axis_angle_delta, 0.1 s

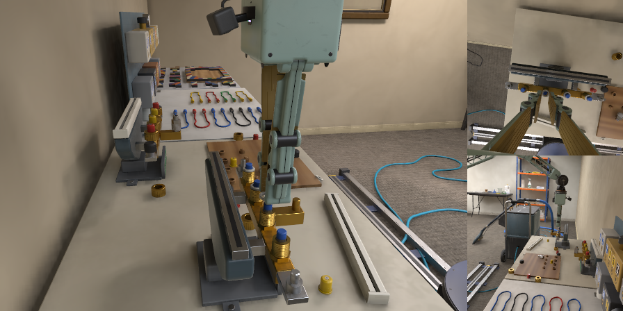R 998 274 172, 0 0 -100, 0 -100 0, 19. Base. Camera 1117 659 379, -15 -91 -39, -99 16 1

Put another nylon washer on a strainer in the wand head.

position: -0.2 0.1 -0.3; gripper: 1.7
base: 0.0 0.0 0.0
